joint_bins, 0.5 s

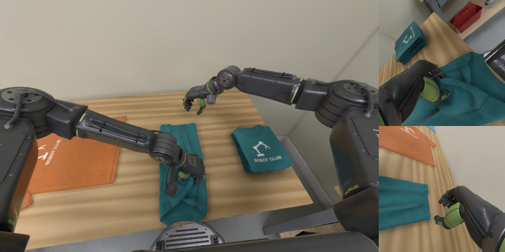R joints 86 34 -96 82 96 -41 -14, 573 -68 128, 4 6 -100, 52 85 7, 35, tips 15 22 124, 21 72 125, 4 73 126, -12 73 121, -28 75 109. L joints 89 20 -117 118 67 -41 18, 302 -26 37, -1 18 -98, -3 98 18, 35, tips 15 -21 125, 21 -72 125, 4 -70 125, -13 -71 122, -28 -73 109. Torso joints 424. Base. Head -5 50. Camera 101 -8 589, 64 -6 -77, -9 -100 0

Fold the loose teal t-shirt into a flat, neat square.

133 121 120 124 111 128 163 94 128 128 128 128 128 128 128 128 128 128 128 128 128 128 128 105 143 139 132 87 144 150 97 128 127 128 128 128 128 128 128 128 129 127 127 128 128 128 128 128 128 128 128 128
